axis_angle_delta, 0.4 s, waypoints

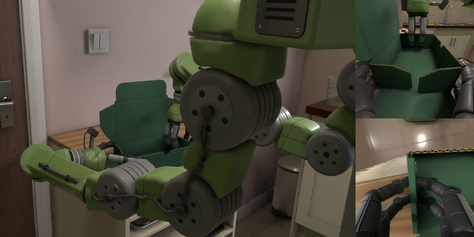R 581 -89 903, 0 0 -100, 1 100 0, 5, tips 19 -12 144, 18 9 143, -18 9 143, -18 -11 144. L 580 96 906, 5 -98 -17, -100 -5 0, 126, tips 18 80 143, 18 -78 144, -18 -79 144, -18 78 144. Base. Camera -285 562 1327, 77 -57 -29, -58 -81 5

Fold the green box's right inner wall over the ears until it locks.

right position: 0.0 0.0 -0.9; rotation: 0.96 -0.26 0.13 0.6; gripper: 0.7; thumb: 0.0 -0.1 -0.1; index: 0.0 0.1 0.0; middle: 0.0 -0.1 0.0; ring: 0.0 0.3 -0.1
left position: 0.0 -0.1 0.0; rotation: 0.77 0.16 0.62 0.3; thumb: 0.0 -0.1 0.0; index: 0.0 0.0 0.1; middle: 0.0 0.0 0.0; ring: 0.0 0.0 0.0
base: 0.0 0.0 0.0
